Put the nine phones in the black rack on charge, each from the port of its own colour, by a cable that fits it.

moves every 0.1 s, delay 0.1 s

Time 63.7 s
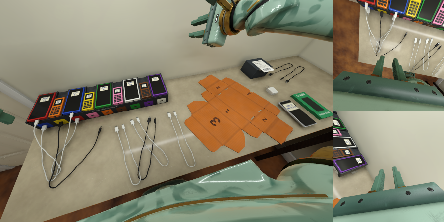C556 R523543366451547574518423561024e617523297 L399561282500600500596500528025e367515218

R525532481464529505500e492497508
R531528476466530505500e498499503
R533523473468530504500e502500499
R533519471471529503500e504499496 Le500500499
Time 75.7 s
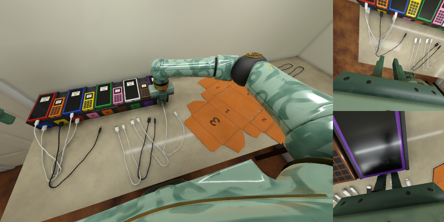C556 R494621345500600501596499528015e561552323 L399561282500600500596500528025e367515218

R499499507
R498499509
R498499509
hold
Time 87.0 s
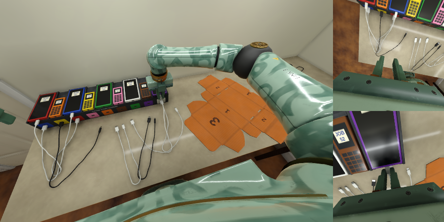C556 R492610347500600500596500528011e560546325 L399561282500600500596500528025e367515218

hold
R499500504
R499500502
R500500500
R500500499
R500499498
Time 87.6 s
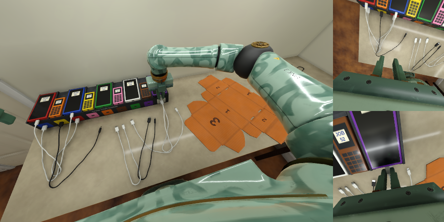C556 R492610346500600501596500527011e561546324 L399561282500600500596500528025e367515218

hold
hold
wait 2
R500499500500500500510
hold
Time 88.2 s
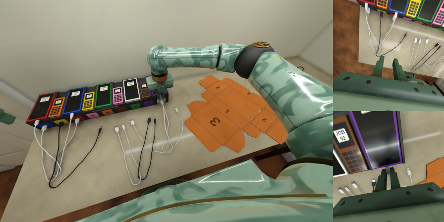C556 R492610346500600502596500528011e561546324 L399561282500600500596500528025e367515218

hold
hold
R501500499
hold
hold
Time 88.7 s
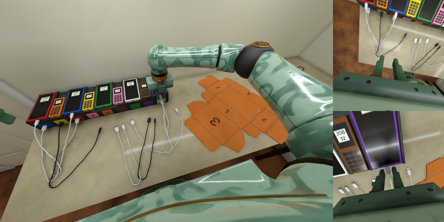C556 R492610346500600502596500528021e561545324 L399561282500600500596500528025e367515218

hold
R500495499 L507504503
R501489498 L516508507500501500500
R502480495 L530515514500502500500
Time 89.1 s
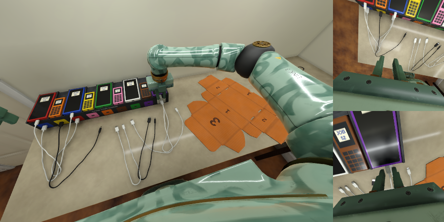C556 R492609345500600502596500528021e561545324 L400563283500600500596500528025e368515218

R505472491 L541521520500503500500
R515465488499500500500 L548526523500503500500
R526464485498500499500 L551527525501503500500
R538466485 L554528525501504499500
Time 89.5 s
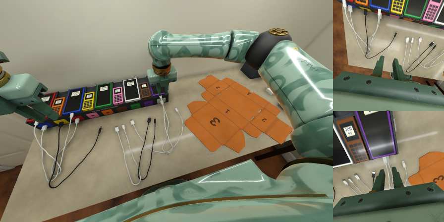C556 R496597342500600501596500528021e566538324 L417572291499600499597501524025e371511233

R547468487 L554528525501504499500
R553470488 L554528526501504499500
R554470488 L553528526501504500500
R554470488 L553528525501504500500
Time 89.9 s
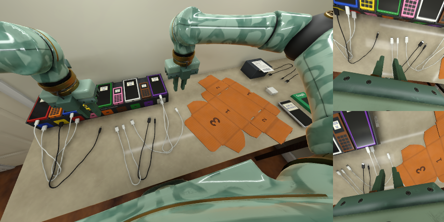C556 R515584336500600501596500528021e583529320 L439584302500600499598500518025e382511256

R554470489 L553528525501503499500
R554471489 L553528525501503499500
R554471488 L552528525501504499500
R552472489 L546529522501507499500
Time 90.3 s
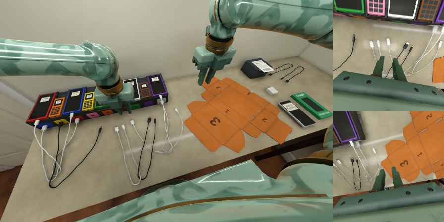C556 R538572332500600501596500528021e604524309 L460595313500600499599501514025e400517275

R548474490499499499500 L538530518501509499500
R536480492 L526531514501512500500
R524486495 L518530509501513500500
R512493497 L510524506501511500500
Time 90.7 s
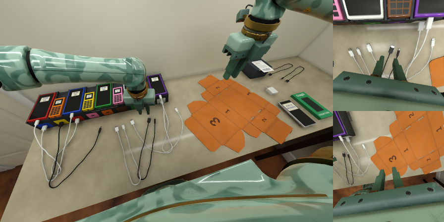C556 R555562328500600500596500529021e617523296 L474608320500600499600500499025e415528285

L505515503501508500500
L502507502
hold
hold
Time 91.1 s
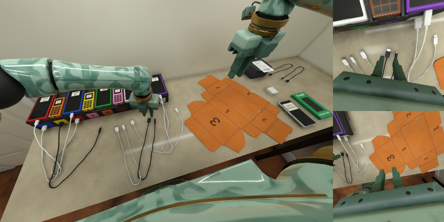C556 R557561328501600500596500529021e619523294 L477614321500600500600500490025e419534287

L500499499
L500500499
L499504499
L498509498
L498516497
L498520496
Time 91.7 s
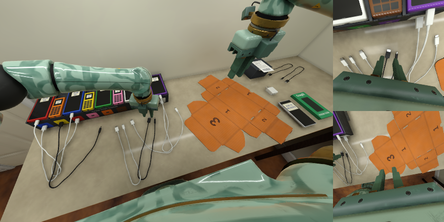C556 R557561328501600500596499529021e619523295 L476616321500600500600500490025e418535287

L498520497
L498517498
L499512499
L500508499
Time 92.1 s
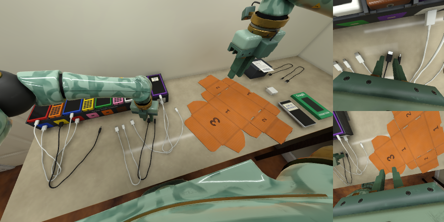C556 R557561328501600500596499529021e619523295 L476624319500600500600500490025e419540287

hold
L500501499500501499500
hold
hold
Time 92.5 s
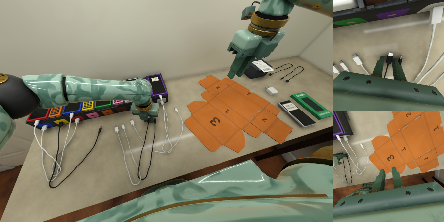C556 R557561328501600500596499529021e619523295 L476626319500600500599500490025e418542287

L500500500500500500489
L500501500
L500505500
L500508500
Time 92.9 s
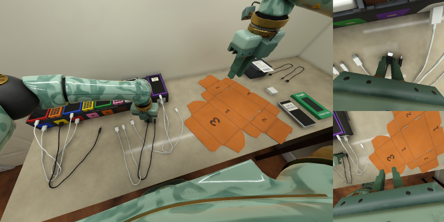C556 R557561328501600500596499529021e619523295 L476627319501600500599499490015e418542287

hold
L500507499
R500500501
hold
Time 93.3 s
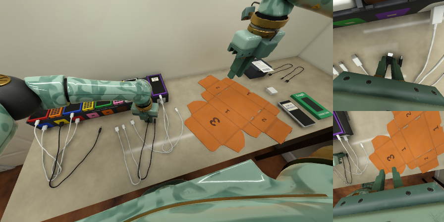C556 R557561328501600500596499529021e619523295 L476627320500600500599500490016e419543287

L500507499500500500492
L500507499500500500492
L500505500500500500492
L500500499
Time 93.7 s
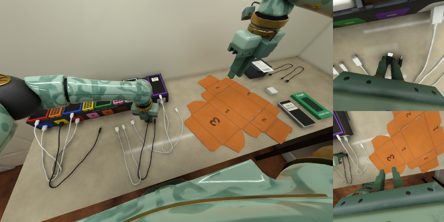C556 R557561328501600500596499529021e619523295 L476627320500600500599500490015e419543287

L500492499
L500479499
L500468499
L499464500
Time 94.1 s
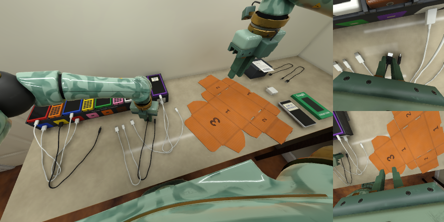C556 R557561328501600500596499529021e619523295 L476621319500600500599500490015e418540287

L497465499500499500500
L488468497500497500500
L477472494500494500500
L463478491499491500500
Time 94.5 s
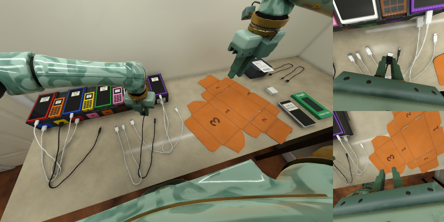C556 R557561328501600500596500529021e619523295 L472608319500600501600500492015e414530285

L451484489499489500500
L445491487499488500500
L443495487500487500500
L442498487500487501500
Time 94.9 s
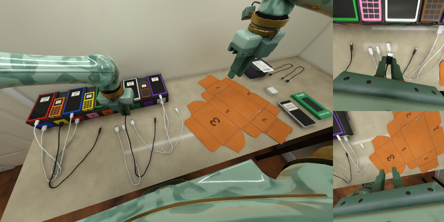C556 R557561328501600500596500529021e619523295 L452602314501600500600499508015e399524276

L444502488499487501500
L452509492500489500500
L464518497500492500500
L478528504501496501500
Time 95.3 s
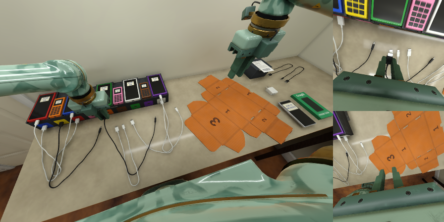C556 R557561328501600500596499529021e619523295 L431604310501600501597499525015e384524263

L488535510
L494535512501500501500
L496530513
L498520511502500500500
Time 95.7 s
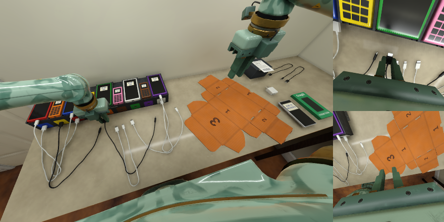C556 R557561328501600500596499529021e619523294 L426617313500600501596500527015e383533263

L498512509
L498505507
L498501506
L499499505
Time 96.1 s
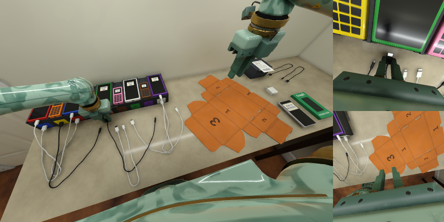C556 R557561328501600500596499529021e619523295 L425622317500600502596500528015e384537265

L499499505
L499499504
hold
hold
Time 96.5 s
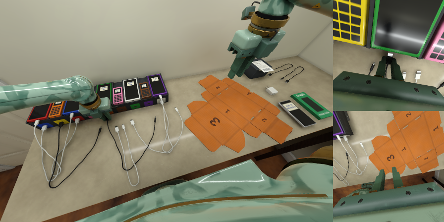C556 R557561328501600500596499529021e619523295 L425622319500600502596500527015e385537266

hold
L500499502
L499499505
L498499507
L498499508
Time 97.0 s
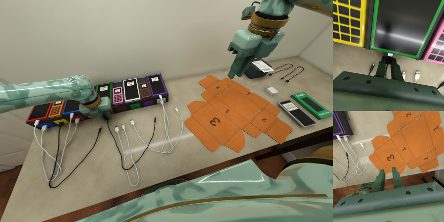C556 R557561328501600500596499529021e619523295 L424622320500600502596500527015e386538266

L498499508
L498499508
L498499507
L498499507
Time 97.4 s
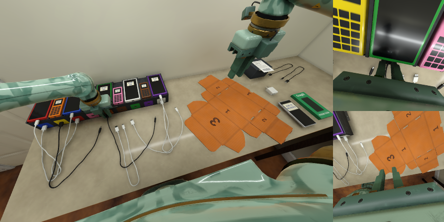C556 R557561328501600500596499529021e619523295 L424622323500600501596500527015e387538268

hold
hold
hold
L498499506
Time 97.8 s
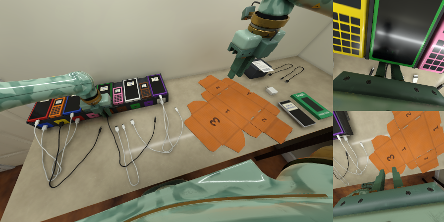C556 R557561328501600500596499529021e619523295 L423622324500600501596500527015e388538269

L498499507
L498499508
L498499509
hold
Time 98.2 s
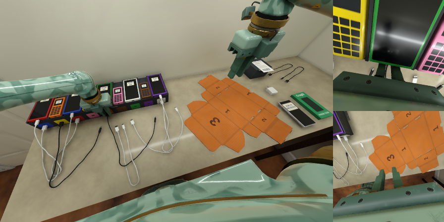C556 R557561328501600500596499529021e619523295 L423622325500600500596500527015e388539269

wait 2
L498499505
L499499503
L500499501
L500499500
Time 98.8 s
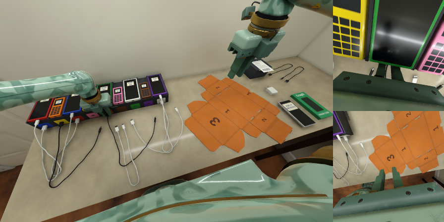C556 R557561328501600500596499529021e619523295 L423622325500600500596500528015e388539269

L501499499
hold
hold
hold
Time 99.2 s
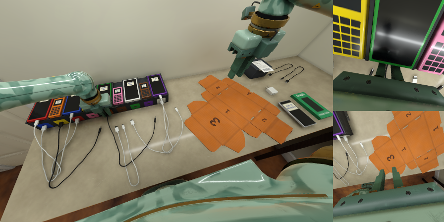C556 R557561328501600500596499529021e619523294 L423622325500600502596500528015e388538268

L501499499500500500510
hold
hold
hold
hold
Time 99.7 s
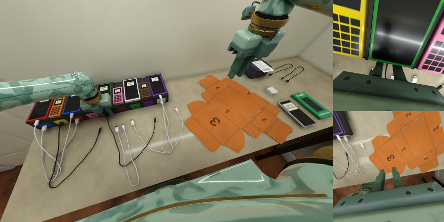C556 R557561328501600500596499529021e619523295 L423622325500600502596500528025e388538268

hold
L500495499500500500495
L500489498
L501478496
L502469493e495478495
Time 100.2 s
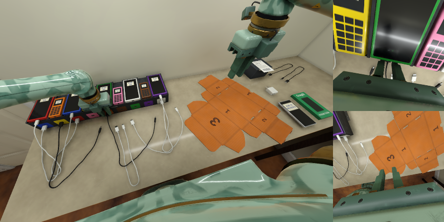C556 R557561328501600500596499529021e619523295 L423619324500600502596500528020e387537268

L504460491499500500500
L507457488
L518465485498500500500
L529480483
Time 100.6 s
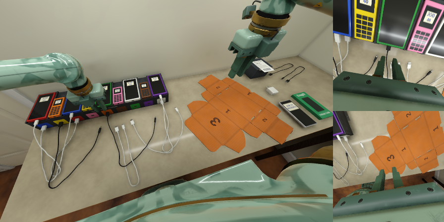C556 R557561328501600500596499529021e619523294 L426602320500600502596500528020e385527265

L537502483499497500500
L537518484499494499500
L530528486499491499500
L520529490500488499500
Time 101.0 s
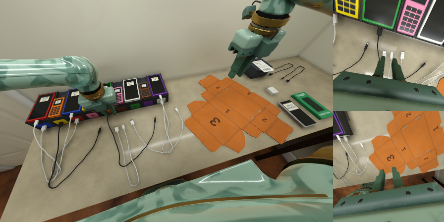C556 R557561328501600500596499529021e619523294 L440604314500600500594500533020e389524268

L511524493500490500500
L506516495500493500500
L503508497
L501502499
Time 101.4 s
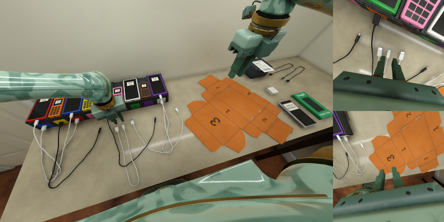C556 R557561328501600500596499529021e619523294 L445613311500600500589501545020e393528272

hold
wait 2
L500504499
L501509497
L502516495
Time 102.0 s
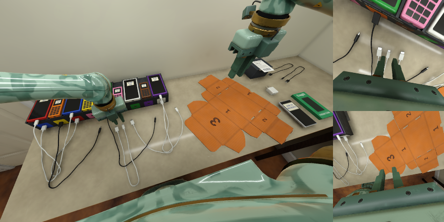C556 R557561328501600500596499529021e619523294 L445614311500600500589500545020e393529272

L502520494
L502520496
L501517497
L500512498
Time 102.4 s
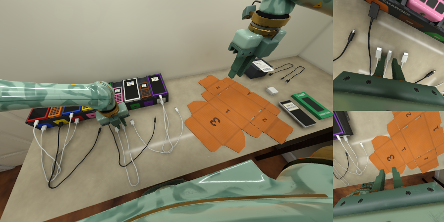C556 R557561328501600500596499529021e619523294 L446622309500600500589500545020e393533273

L500508499
L500504500
hold
hold
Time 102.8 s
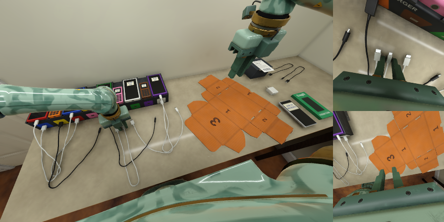C556 R557561328501600500596499529021e619523294 L446626309500600500589500545020e394536274

hold
L500500499500499500490
L500501500
L500505500
L500508500
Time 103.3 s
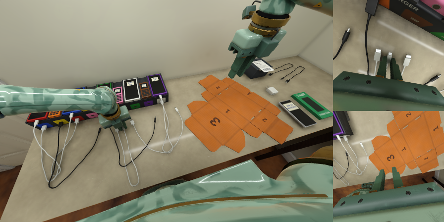C556 R557561328501600500596499529021e619523295 L446626309500600500589500546011e394536274

L500509500
hold
hold
L500507500501501500494
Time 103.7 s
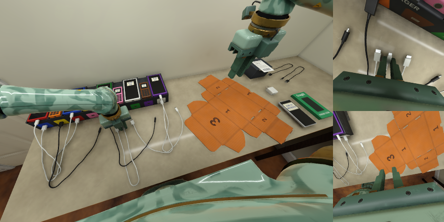C556 R557561328501600500596499529021e619523295 L446627309500600500589501546012e394537274

L500507500501501500494
L500506500500500499494
hold
L500503500
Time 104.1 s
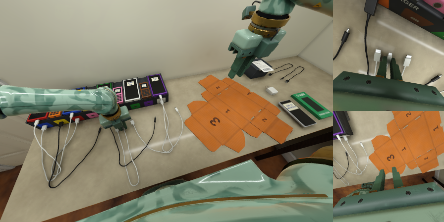C556 R557561328501600500596499529021e619523295 L446627309500600500589500545011e394537274

L500497500
L497486500501501500500
L493474500501503500500
L486467499500506500500
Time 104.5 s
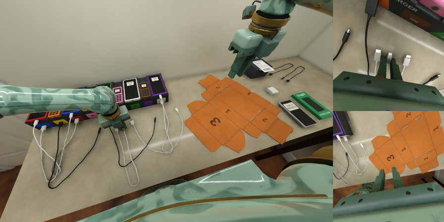C556 R557561328501600500596499529021e619523294 L445624309500600500589500545011e393535273

L479464500499510500500
L473467504500511501500
L470475507500510501500
L470487512501506501500
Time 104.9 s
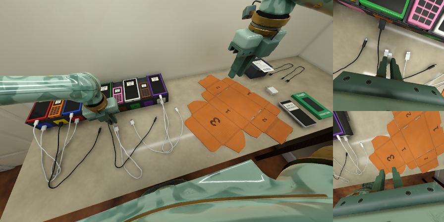C556 R557561328501600500596499529021e619523294 L437610310500600501594499533011e387527267

L474499517501503501500
L480507517
L488509514501501500500
L494506510
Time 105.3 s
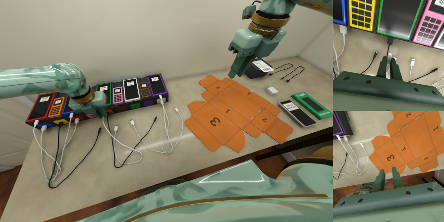C556 R557561328501600500596499529021e619523294 L426609316500600501596500528011e384528263

L498503507
L499501506
L499500506
L499499504
